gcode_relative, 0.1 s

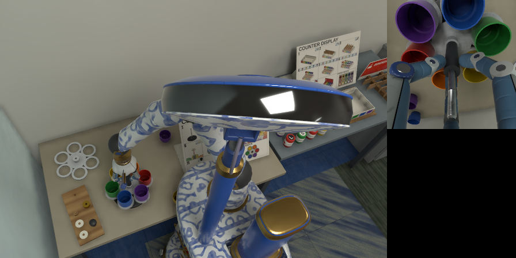R 278 333 148, 3 -1 -100, 74 68 2, 22, tips 0 -17 147, 18 10 147, -17 9 147. Base. Camera -315 391 1298, 51 -28 -82, -39 -92 7

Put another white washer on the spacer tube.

G91 G1 X-0.3 Y-0.5 Z17.3 A0.0 B0.0 C0.0 S40.0
M100 (thumb) 0.0 -4.7 0.0
M100 (index) 4.6 3.3 -0.1
M100 (middle) -5.4 3.2 0.0
